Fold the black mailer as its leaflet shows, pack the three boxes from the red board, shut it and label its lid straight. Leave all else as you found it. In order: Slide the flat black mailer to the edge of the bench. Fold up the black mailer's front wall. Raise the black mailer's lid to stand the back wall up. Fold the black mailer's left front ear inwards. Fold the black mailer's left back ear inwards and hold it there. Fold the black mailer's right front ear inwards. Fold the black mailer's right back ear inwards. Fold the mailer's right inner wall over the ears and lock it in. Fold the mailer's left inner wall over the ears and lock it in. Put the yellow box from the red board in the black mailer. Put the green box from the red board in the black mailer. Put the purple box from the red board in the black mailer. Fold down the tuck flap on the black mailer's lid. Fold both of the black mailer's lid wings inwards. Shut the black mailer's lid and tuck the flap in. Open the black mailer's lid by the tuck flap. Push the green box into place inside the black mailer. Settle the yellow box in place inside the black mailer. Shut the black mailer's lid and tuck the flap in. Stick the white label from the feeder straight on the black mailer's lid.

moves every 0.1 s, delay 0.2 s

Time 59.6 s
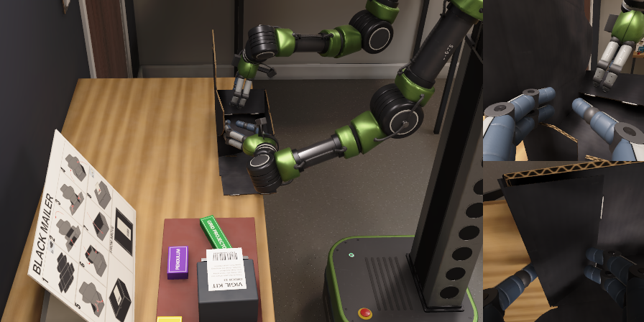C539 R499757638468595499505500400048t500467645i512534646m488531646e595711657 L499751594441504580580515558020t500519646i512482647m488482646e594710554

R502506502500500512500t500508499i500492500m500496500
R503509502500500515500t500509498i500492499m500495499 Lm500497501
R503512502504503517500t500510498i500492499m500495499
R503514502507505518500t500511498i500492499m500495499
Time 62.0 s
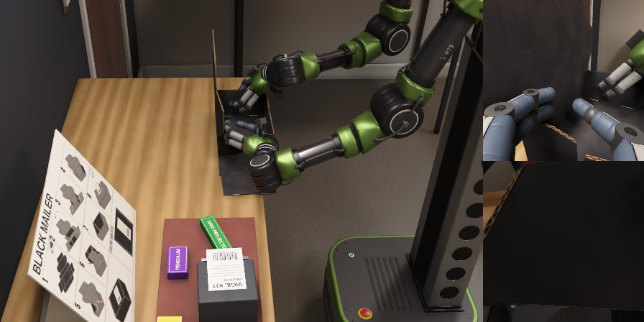C539 R499762641435575510496510401019t500481643i512520645m488515644e609715662 L499751594441504580580515558021t500520646i512482647m488482646e594710554

R500505502498497499500t500521491i500483494m500485493
R500505501496496500500
R500505501494494500500t500521491i500482493m500484493 Lt500501500m500501500
R501504502492493500500 Lt500501500
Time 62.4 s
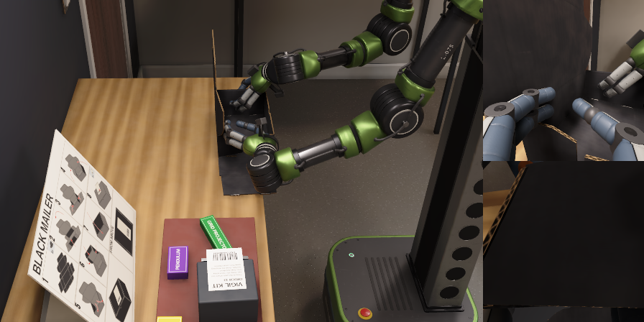C539 R499762642435576507499507400017t500482642i512519645m488514644e610715663 L499751594441504580580515558021t500520646i512482647m488481647e594710554

R501504502491492499500t500522491i500483493m500484492 Lt500501500
R501503502491492499500t500523490i500481492m500481491 Lt500500501
R501503502491492499500t500523490i500481492m500480490 Lt500500501
R501502500493493499500i500484494m500480490 Lt500501500
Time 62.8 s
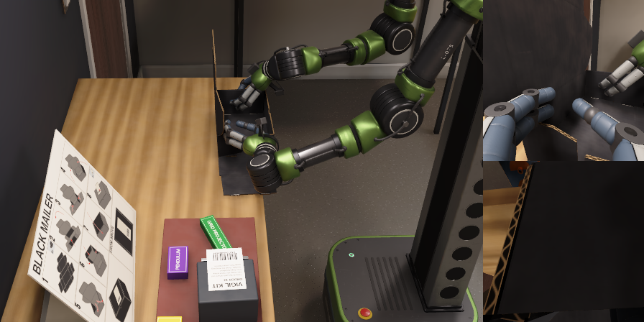C539 R499762643434575497505500400011t500486641i512515645m488513643e613716665 L499751594441504580580515558021t500519645i512482647m488482647e594710554

Rm500480490 Lt500501499
Rt500519492
Rm500480489
hold
